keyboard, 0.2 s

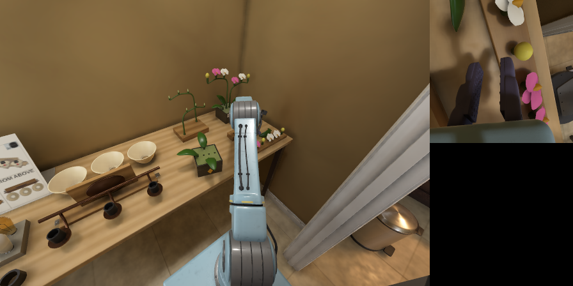R 261 603 781, 59 81 3, 46 -31 -83, 21. Camera 695, 0 66 75, 100 0 0

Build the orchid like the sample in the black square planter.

> d33 f9 w32 i2 q12 l6
